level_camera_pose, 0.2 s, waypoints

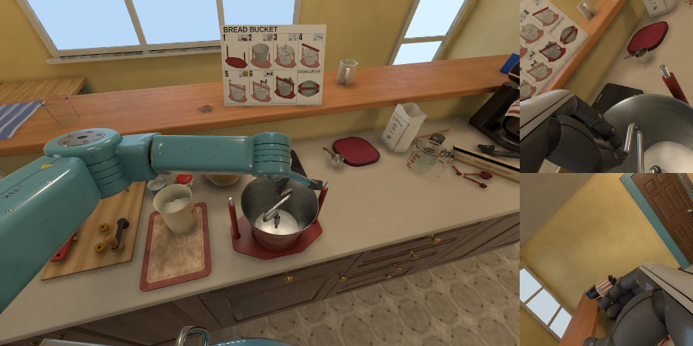R 484 61 364, 8 14 99, 100 0 -8, 40, tips 15 19 124, 21 74 125, 4 74 125. L 54 427 361, 0 100 -1, -20 -1 -98, 2, tips 15 -37 124, 24 -52 125, 6 -56 125. Base. Head 5 46. Camera 643, 0 72 70, 100 0 0
R621515341508514599600500492040t500500500i500500500m500500500 L514607340500600499480499402002t500500500i500500500m500500500 B500500500 E500500

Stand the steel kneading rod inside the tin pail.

Rt500501500 L514608340500600499480499402000t500492498i499503499m500507496
